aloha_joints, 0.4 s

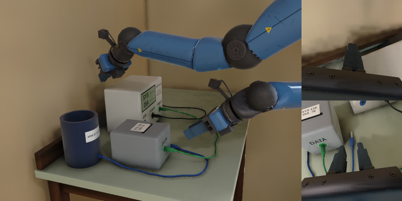R joints -50 2 96 132 70 64, 500 42 68, 81 -12 -57, -14 -99 0, 27. L joints -15 47 50 18 -46 158, 825 -31 197, 69 -41 -59, -51 -86 0, 0. Torso joints 685. Base. Camera 310 822 421, 36 -88 -31, -93 -36 -4
[-0.256, 0.816, 0.877, 0.312, -0.798, 2.757, 0.00, -0.873, 0.040, 1.673, 2.305, 1.218, 1.115, 0.29, 0.685, 0.000, 0.000, 0.000]

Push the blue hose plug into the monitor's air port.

[-0.266, 0.843, 0.811, 0.307, -0.755, 2.760, 0.00, -0.872, 0.040, 1.673, 2.307, 1.217, 1.114, 0.29, 0.685, 0.000, 0.000, 0.000]
